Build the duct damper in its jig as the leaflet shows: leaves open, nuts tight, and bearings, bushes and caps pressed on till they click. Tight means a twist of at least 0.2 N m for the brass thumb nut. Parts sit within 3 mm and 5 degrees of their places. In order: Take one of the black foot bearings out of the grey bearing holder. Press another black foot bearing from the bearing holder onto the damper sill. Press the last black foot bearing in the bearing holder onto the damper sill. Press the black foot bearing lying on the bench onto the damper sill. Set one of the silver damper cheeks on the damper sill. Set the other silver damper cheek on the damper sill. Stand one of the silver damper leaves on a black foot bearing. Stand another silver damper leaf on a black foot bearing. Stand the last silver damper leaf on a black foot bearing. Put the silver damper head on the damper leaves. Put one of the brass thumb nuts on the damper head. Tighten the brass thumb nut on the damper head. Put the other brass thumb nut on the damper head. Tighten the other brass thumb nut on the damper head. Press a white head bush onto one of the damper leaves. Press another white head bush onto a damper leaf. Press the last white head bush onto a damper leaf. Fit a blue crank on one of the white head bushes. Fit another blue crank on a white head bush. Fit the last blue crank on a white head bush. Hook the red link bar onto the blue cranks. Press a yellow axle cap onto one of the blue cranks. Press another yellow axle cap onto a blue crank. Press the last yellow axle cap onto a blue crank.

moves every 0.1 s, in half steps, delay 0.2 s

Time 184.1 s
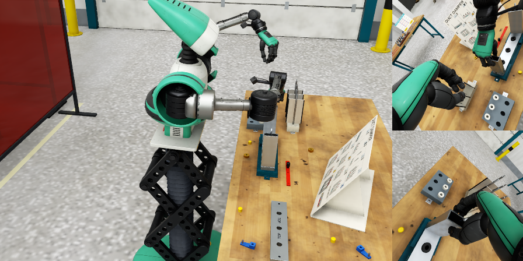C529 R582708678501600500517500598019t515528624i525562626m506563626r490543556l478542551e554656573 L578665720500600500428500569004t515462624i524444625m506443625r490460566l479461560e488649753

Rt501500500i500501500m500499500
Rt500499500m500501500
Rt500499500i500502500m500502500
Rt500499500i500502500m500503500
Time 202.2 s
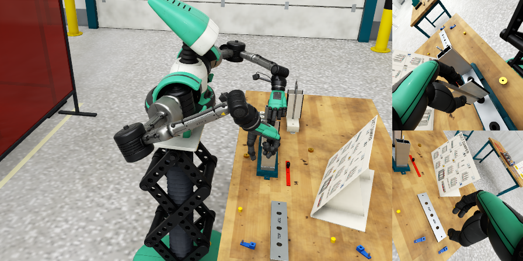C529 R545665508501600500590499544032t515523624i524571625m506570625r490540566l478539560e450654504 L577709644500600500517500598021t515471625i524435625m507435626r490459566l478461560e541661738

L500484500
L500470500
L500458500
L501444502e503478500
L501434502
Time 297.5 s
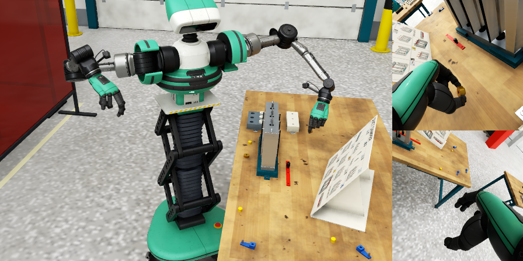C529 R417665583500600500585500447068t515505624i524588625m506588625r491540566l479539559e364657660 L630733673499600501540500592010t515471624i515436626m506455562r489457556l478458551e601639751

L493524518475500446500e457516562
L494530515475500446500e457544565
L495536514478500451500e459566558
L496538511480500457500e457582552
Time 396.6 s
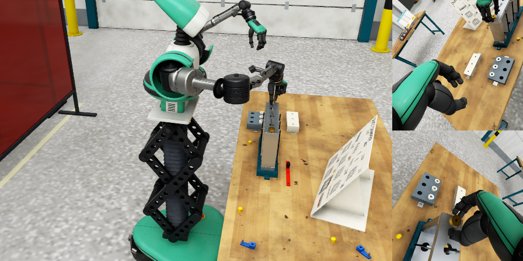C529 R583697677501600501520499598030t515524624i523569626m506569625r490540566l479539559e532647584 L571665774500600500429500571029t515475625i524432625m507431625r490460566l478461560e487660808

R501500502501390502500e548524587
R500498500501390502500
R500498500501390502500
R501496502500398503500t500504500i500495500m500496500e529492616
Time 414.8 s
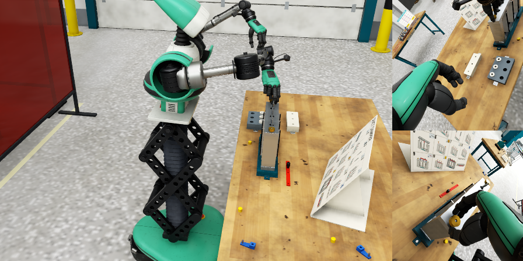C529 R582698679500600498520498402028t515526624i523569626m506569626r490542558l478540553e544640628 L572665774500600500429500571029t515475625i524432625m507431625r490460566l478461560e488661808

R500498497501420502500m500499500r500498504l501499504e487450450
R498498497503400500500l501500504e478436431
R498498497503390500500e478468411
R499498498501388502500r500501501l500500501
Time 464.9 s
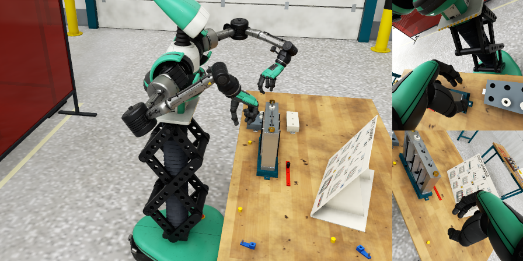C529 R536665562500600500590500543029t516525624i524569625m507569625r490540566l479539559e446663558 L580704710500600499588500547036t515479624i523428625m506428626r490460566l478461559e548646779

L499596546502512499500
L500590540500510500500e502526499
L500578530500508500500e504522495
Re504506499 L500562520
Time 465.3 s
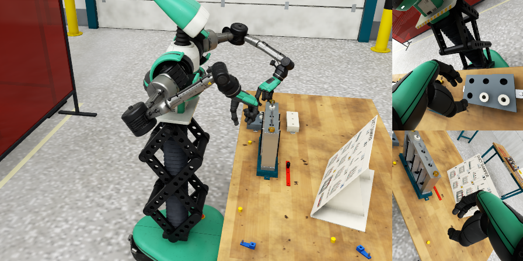C529 R536665562500600500590500543029t516525624i524569625m507569625r490540566l479539559e446663558 L580725721500600500592500539036t515479624i523428625m506428626r490460566l478461559e548653780

L498542511
L498524504500502500500
L500508500
hold
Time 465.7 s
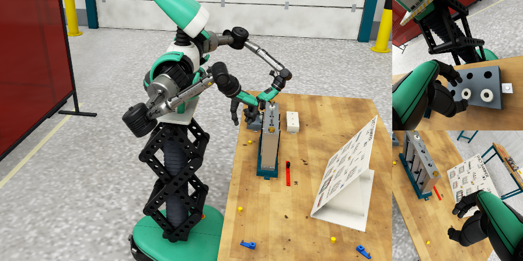C529 R536665562500600500591500543029t516525624i524569625m507569625r490540566l479539559e447664558 L580737724500600500593500536036t515479624i523428625m506428626r490460566l478461559e548657779

hold
L502504499
L502510499
L502518499
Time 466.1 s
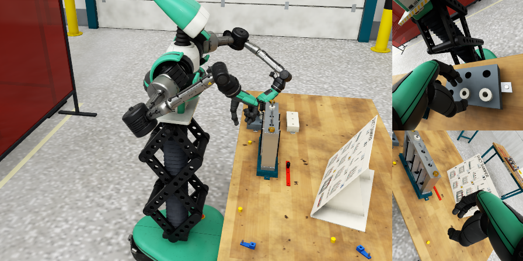C529 R536665562500600499590500543029t516525624i524569625m507569625r490540566l479539559e447664558 L580738724500600500593500536036t515479624i523428625m506428626r490460566l478461559e548657779

L502522499
L500520500
L500512500
L500504500
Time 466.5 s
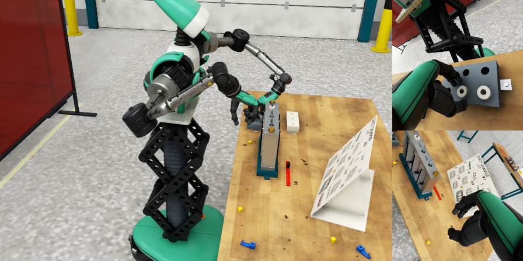C529 R536665562500600500590500543029t516525624i524569625m507569625r490540566l479539559e447664558 L580742724499600500593500536036t515479624i523428625m506428625r490460566l478461559e549659778

hold
Lt500498500i500502500m500503500
Lt500495500i500505500m500505500
Lm500505500
Lt500501500i500505500m500505500
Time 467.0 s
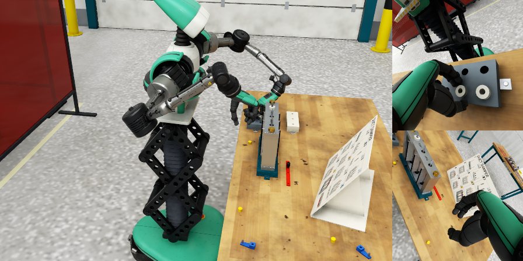C529 R536665562500600500590500543029t516525624i524569625m507569625r490540566l479539559e447664558 L580743724500600500593500536033t515478624i523430625m506431625r490460566l478461559e549659777

Li500505500m500505500
Li500505500m500505500
Li500505500m500505500
Li500503500m500505500
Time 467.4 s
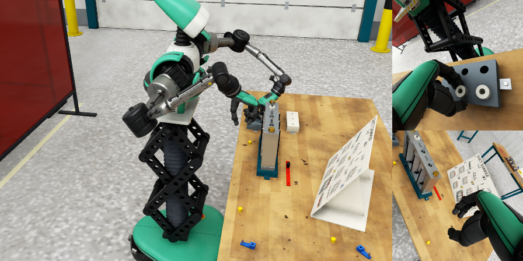C529 R536665562500600500590500543029t516525624i524569625m507569625r490540566l479539559e447664558 L580743724500600500593500536027t515478624i523436625m506437625r490460566l478461559e549659777

Lt500498500i500501499m500501499
Lt500494500i500502499m500502499r500500499l501500499
Lt501490499i499504499m500504498r500500497l501500497
Lt501489498i499505499m500505498
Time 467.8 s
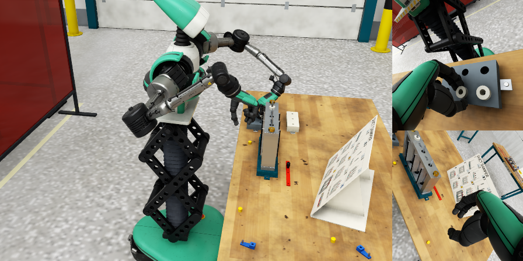C529 R536665562500600500590500543029t516525624i524569625m507569625r490540566l479539559e447664558 L580743724500600500593500536024t515477624i524438625m506439625r490460566l479461559e549659777

Lt501490498i499508499m500507498r500500497l501500497
Li499508498r500500497
Lt500491498r500500497l501499498
Lr500500497l500500498
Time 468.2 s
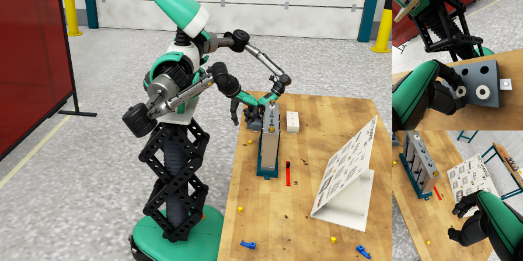C529 R536665562500600500590500543029t516525624i524569625m507569625r490540566l479539559e447664558 L580743724500600500593500536019t515473624i524438626m506440625r490460562l479461556e549659777

Lr500500497l500500498
hold
Lr500499498l500499498
hold
hold
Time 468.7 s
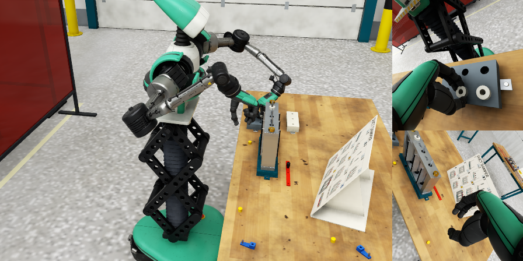C529 R536665562500600500590500543029t516525624i524569625m507569625r490540566l479539559e447664558 L580743724500600500593500536019t515473624i524439626m506440625r491459558l479460552e549659777

Lt501491498r499499499l500499499
hold
hold
Lr500499499l500499500
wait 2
L501492502
L501482502
L503466500e496480508
L502450496e496474508
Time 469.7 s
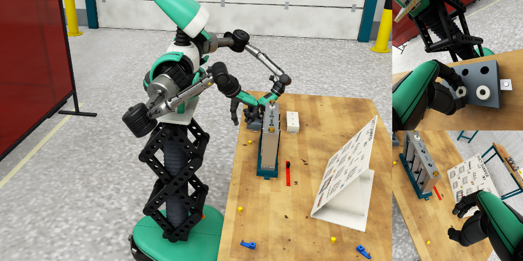C529 R536665562500600500590500543029t516525624i524569625m507569625r490540566l479539559e447664558 L580742724500600500593500536019t515473624i524439626m506440625r490458556l478458551e549659778

L500430487500498500500e494472509
L500414477500496500500e496468505
L498406464500494500500
L497402452500492500500
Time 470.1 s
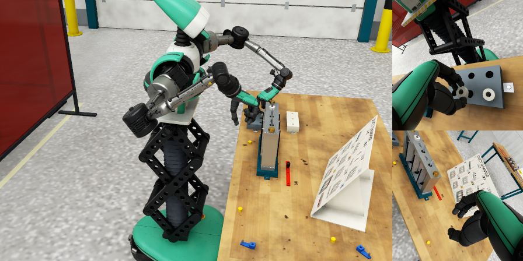C529 R536665562500600500590500543029t516525624i524569625m507569625r490540566l479539559e447663558 L580729722500600500593500537019t515474624i524439625m506441625r490458556l478458551e548653780

L498400444501490502500
L499396438501488502500e511460482
L497394437500488500500e512456476
L496396438500490500500e511462474
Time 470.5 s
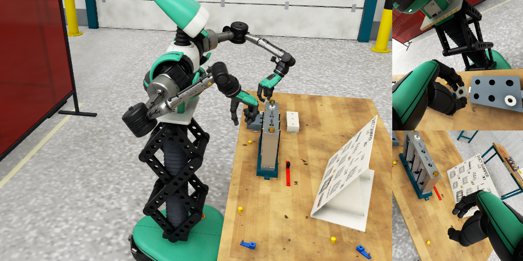C529 R536665562500600499590500543029t516525624i524569625m507569625r490540566l479539559e447664558 L580708712500600500590500543019t515474624i524439625m506441625r490458556l478458551e549645777

L497398437500490500500e513462468
L498406434500490500500e514462462
L498420424498488501500e518464451
L497440412498488501500e521470442
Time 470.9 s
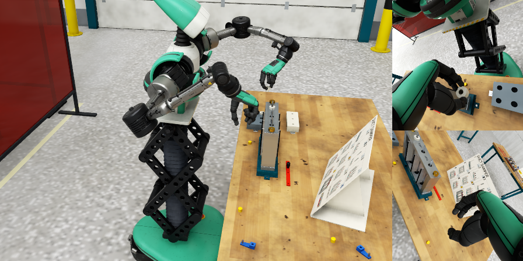C529 R536665562500600499590500543029t516525624i524569625m507569625r490540566l479539559e447663558 L579686698500600501587499550019t515474624i524439625m506441625r490458556l478458551e552637770

L497464400500488500500e524478429
L496482388499490498500e524486422
L495494381499490498500e522492413
L495500381499490498500
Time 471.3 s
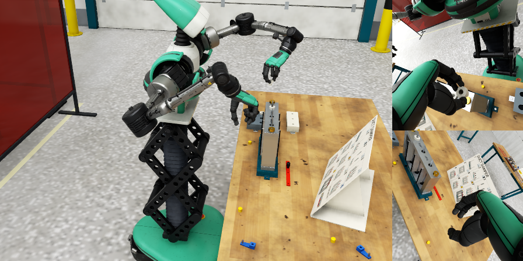C529 R536665562500600499590500543029t516525624i524569625m507569625r490540566l479539559e447664558 L579675679500600501582500557019t515474624i524439625m506441625r490458556l478458551e557632755

L495506386499490498500e518518411
L496514398499490498500e511518419
L497520422499492498500
L498526447499494498500
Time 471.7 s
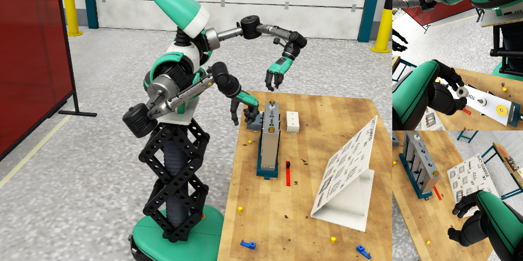C529 R536665562500600499590500543029t516525624i524569625m507569625r490540566l479539559e447663558 L578675654500600501578500563019t515474624i524439625m506441625r490458556l478458551e561633736

L500524470
L500520490
hold
L501504502
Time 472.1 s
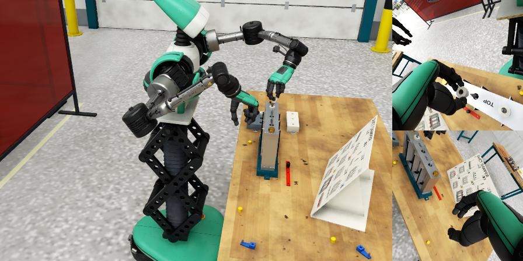C529 R536665562500600500590500543029t516525624i524569625m507569625r490540566l479539559e447664558 L578680643500600501576499565019t515474624i524439625m506441625r490458556l478458551e561636730

L500500500
hold
hold
hold
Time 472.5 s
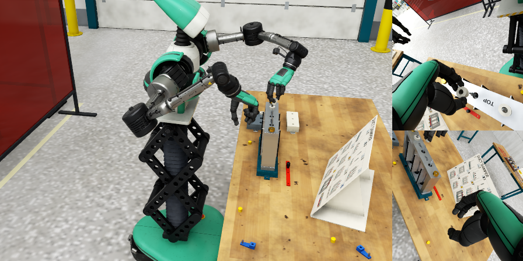C529 R536665562500600500590500543029t516525624i524569625m507569625r490540566l479539559e447663558 L578681643500600500576499565019t515474624i524439625m506441625r490458556l478458551e561636730

hold
L498502501
L498506501
L498510501
L496510501497500500500
L496510501
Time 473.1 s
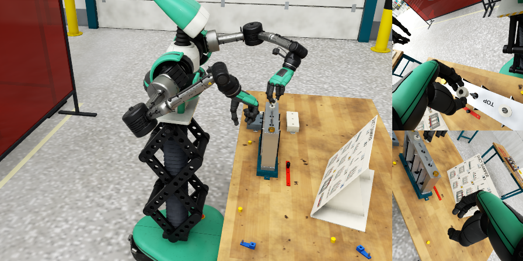C529 R536665562500600500590500543029t516525624i524569625m507569625r490540566l479539559e447663558 L577682643501600500576499565019t515474624i524439625m506441625r490458556l478458551e562637730

L497510500
L497510500
L497510500
L498508501
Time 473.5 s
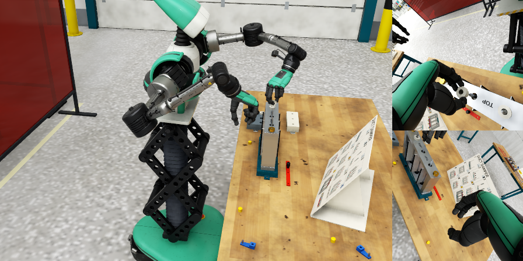C529 R536665562500600500590500543029t516525624i524569625m507569625r490540566l479539559e447663558 L577684643501600499576500566019t515474624i524439625m506441625r490458556l478458551e562638731

L498506501
L498504501
L500506500
L500508500
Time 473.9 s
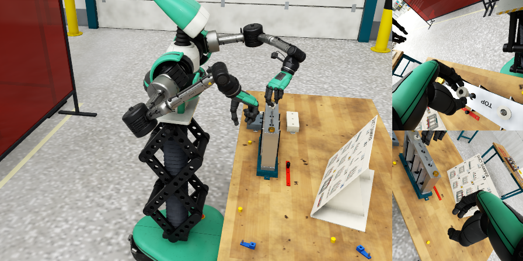C529 R536665562500600500590500543029t516525624i524569625m507569625r490540566l479539559e447663558 L576686643501600499576500565019t515474624i524439625m506441625r490458556l478458551e562639732

L500508500
L500510500
L500510500e498498501
L500510500
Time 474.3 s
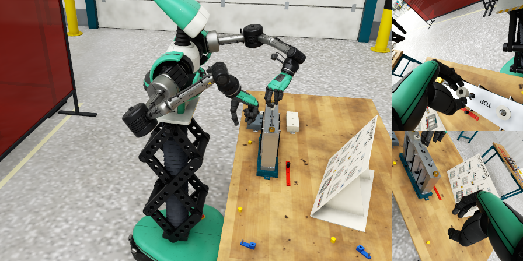C529 R536665562500600500590500543029t516525624i524569625m507569625r490540566l479539559e447663558 L576687643501600499576500565019t515474624i524439625m506441625r490458556l478458551e562640732

L500510500499500498500
L500512500
L500510500
L500510500
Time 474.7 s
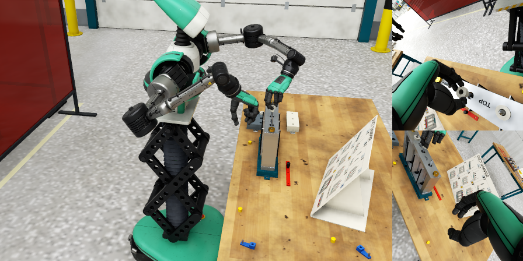C529 R536665562500600500590500543029t516525624i524569625m507569625r490540566l479539559e447663558 L577690643501600499576500565019t515474624i524439625m506441625r490458556l478458551e562640732

L500510500
L500512500
L500512500
L498510501
